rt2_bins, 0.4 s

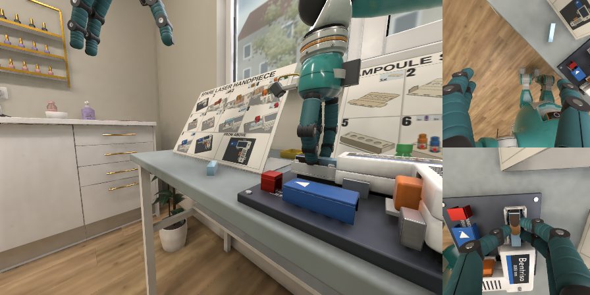R 440 -108 56, 3 -2 -100, 78 -63 4, 12, tips 0 -16 145, 12 12 146, -12 12 146. L 407 205 241, 0 0 -100, 0 -100 0, 126, tips 0 75 145, 12 -74 147, -12 -74 147. Base. Camera 175 13 96, 98 14 -12, 14 -99 0

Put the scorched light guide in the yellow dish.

0 128 128 135 128 128 128 255 128 129 128 128 128 128 128 128 128 128 128 128 128 128 128 0 128 128 128 128 128 128 128 128 128 128 128 128
